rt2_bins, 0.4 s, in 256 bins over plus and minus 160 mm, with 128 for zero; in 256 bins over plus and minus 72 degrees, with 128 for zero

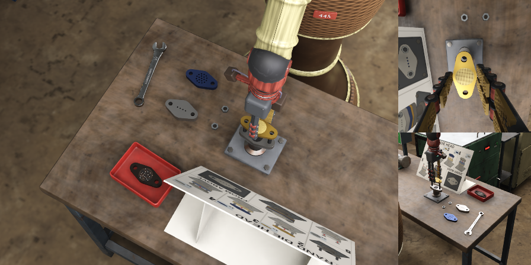R 551 -139 146, 0 0 -100, -94 34 0, 44. Camera 1139 -167 1356, -41 -8 -91, -15 99 -2

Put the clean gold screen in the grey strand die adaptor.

0 127 127 115 128 128 128 190
